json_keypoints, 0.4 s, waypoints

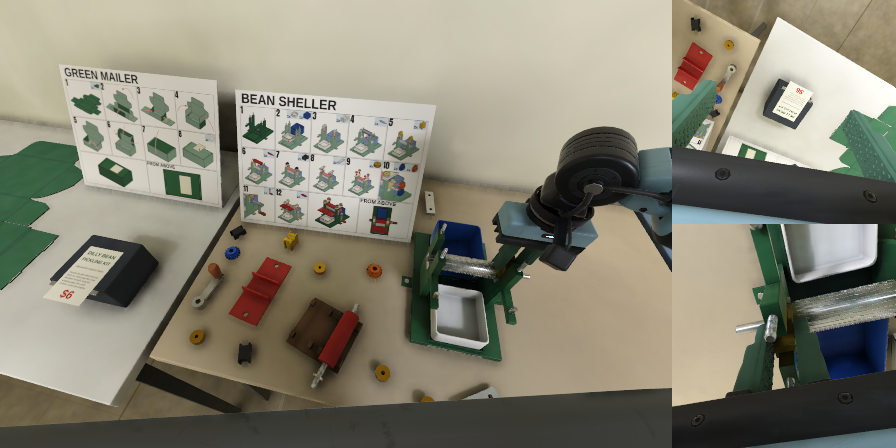R 414 -315 928, -1 0 -100, 26 97 0, 18. L 291 391 1231, 0 0 -100, 0 100 0, 110. Base. Head -3 50. Camera 174 -4 1342, 64 -3 -77, -5 -100 0
{"right": {"points": [414.7, -315.0, 1047.7, 408.7, -333.7, 927.8, 418.7, -296.6, 927.7]}, "left": {"points": [290.2, 390.9, 1351.3, 290.5, 456.0, 1231.4, 290.6, 326.0, 1231.3]}, "base": [0.0, 0.0, 0.000], "head": [-0.049, 0.880]}

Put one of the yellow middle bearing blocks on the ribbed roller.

{"right": {"points": [414.7, -314.1, 1047.8, 406.8, -339.9, 927.9, 420.7, -288.4, 927.7]}, "left": {"points": [290.2, 390.9, 1351.2, 290.4, 456.0, 1231.2, 290.6, 326.0, 1231.2]}, "base": [0.0, -0.1, 0.000]}
